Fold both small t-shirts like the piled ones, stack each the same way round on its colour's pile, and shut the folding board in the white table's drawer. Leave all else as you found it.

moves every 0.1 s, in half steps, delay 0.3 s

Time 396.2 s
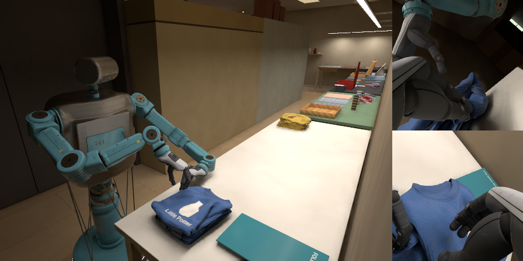C520 R478623442500600500591500459034t515523624i521571626m504571626e390593424 L479644457460564434533577555000t513456625i522453624m506447626e468619555

L499498501
L499496504
L500492508
L499490510e509492517
L500488511e509492520
L500484514e506496520
L499486513
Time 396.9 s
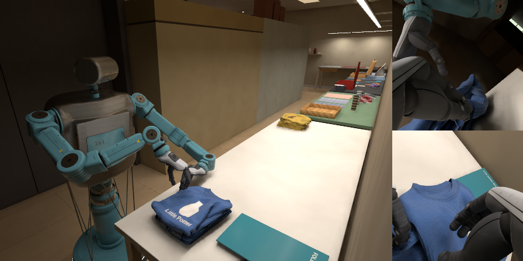C520 R478623442500600500591500459034t515523624i521571626m504571626e390593424 L479642459460564434533577555000t513456625i522453624m506447626e469618558

L500488511
L500492508
L500494506
hold
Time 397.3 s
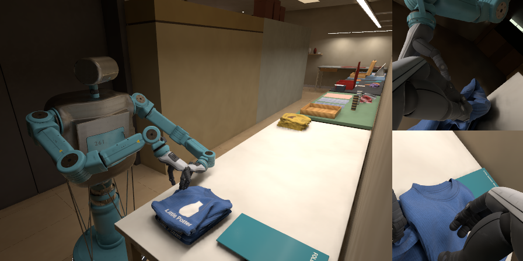C520 R478623442500600500591500459034t515523624i521571626m504571626e390593424 L479639461460564434533577555000t513456625i522453624m506447626e470618562

hold
hold
hold
hold
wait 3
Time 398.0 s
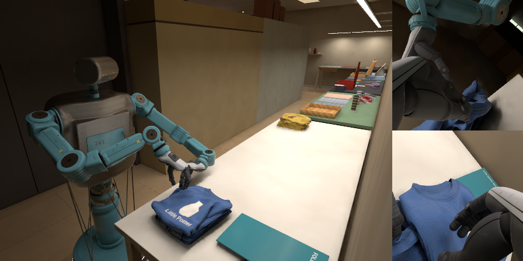C520 R478623442500600500591500459034t515523624i521571626m504571626e390593424 L479639462460564434533577555000t513456625i522453624m506447626e470618563

R500506500500502500500
R501512501500504500500
R503516503500506500500
R506520503500506500500
R507526504500508500500e504504507
R506530506500510500500
R504528504
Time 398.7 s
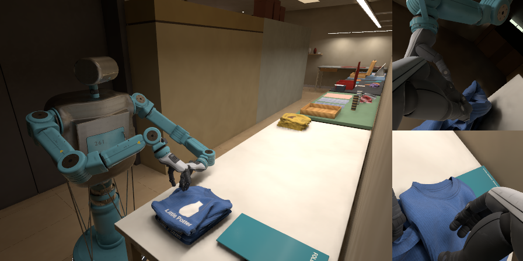C520 R479626442500600500589500455034t515523624i521571626m504571626e390595426 L479639462460564434533577555000t513456625i522453624m506447626e470618563

R501528501500504500500
R501522499
R500518500
R501514501
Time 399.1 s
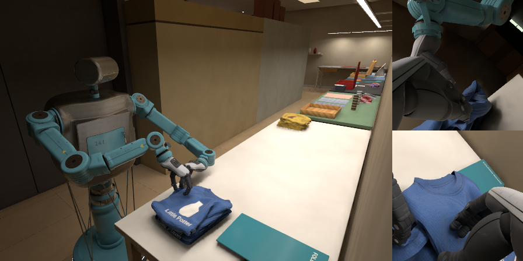C520 R479632443500600500587500451034t515523624i521571626m504571626e391597427 L479639462460564434533577555000t513456625i522453624m506447626e470618563

R500510500
hold
R500502500
Ri500500499m500501499
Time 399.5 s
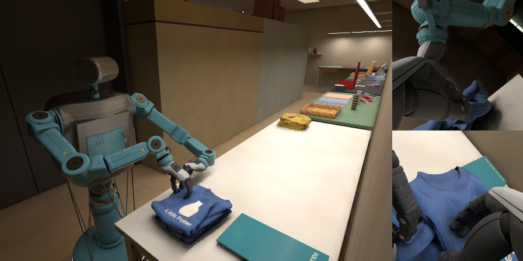C520 R480636443500600500587500451034t515523624i521571626m504571626e391598428 L479639462460564434533577555000t513456625i522453624m506447626e470618563

hold
Rt500504500i500496500m500497500
Rt500505500
R501500499t500505500m500496500
R503500497t500505500i500494500m500495500
Rt500505500i500494500m500495500
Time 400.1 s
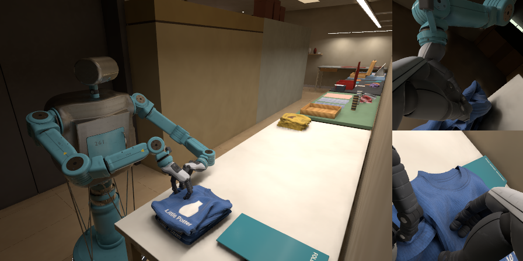C520 R480636443500600500587500451029t515525624i521569626m504569625e391598428 L479639462460564434533577555000t513456625i522453624m506447626e470618563

R503502500i500494500m500496500
R503502500t500504500i500493500m500495500
R501500499t500504500i500493499m500495500
R501500499t500505500i500492499m500495500
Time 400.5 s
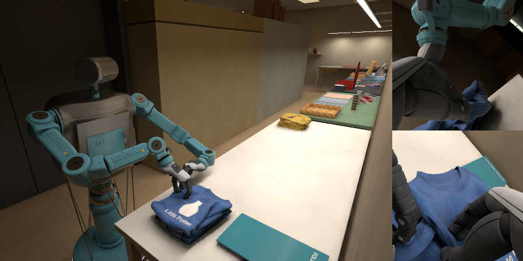C520 R480636442500600500587500451018t515531625i521563626m504564625e391598428 L479639462460564434533577555000t513456625i522453624m506447626e470618563

Rt500505500i500493499m500495500
R503502500t500505500i500494500m500495500
R504502499t500506500i500494500m500495500
Rt500507499i500493499m500494499
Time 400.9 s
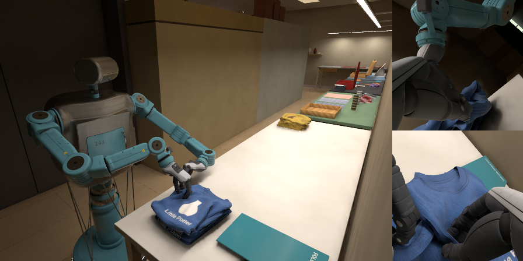C520 R481636442500600500587500451008t515535625i521556626m504559625e391598428 L479639462460564434533577555000t513456625i522453624m506447626e470618563

Rt500507499i500492498m500494500
Rt500504499i499496499m500494500
Ri499496499m500493499
Rt500508498i499495498m500497498
